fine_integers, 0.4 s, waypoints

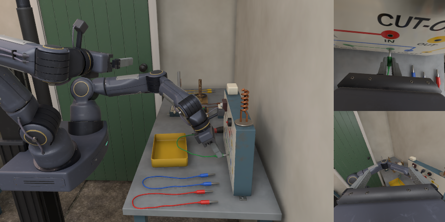R 329 -204 486, 32 94 -13, 94 -33 -12, 110. L 657 -40 77, 49 -1 -87, -1 -100 0, 12. Base. Camera 573 -1003 625, -11 93 -36, 99 9 -5
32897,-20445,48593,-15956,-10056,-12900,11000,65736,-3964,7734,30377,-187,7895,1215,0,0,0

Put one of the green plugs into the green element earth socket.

32868,-20420,48607,-15956,-10067,-12908,11000,66070,-4128,7919,30280,-253,8148,43,9,6,-1
